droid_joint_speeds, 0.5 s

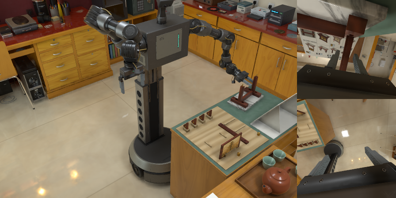R joints -15 138 18 107 -71 42 128, 422 -472 543, 0 0 -100, 0 -100 0, 110. L joints 19 68 -109 71 74 -14 92, 397 637 104, 96 12 -26, -13 99 0, 42. Torso joints 851. Base. Camera 1447 -1068 1332, -67 45 -59, 58 82 -3

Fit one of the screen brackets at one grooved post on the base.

[0.00, 0.00, 0.00, 0.00, 0.00, 0.00, 0.00, 0.00, 0.13, 0.61, 0.16, 0.98, -0.23, 0.03, -0.54, 0.74, -0.001, 0.000, 0.000, 0.000]
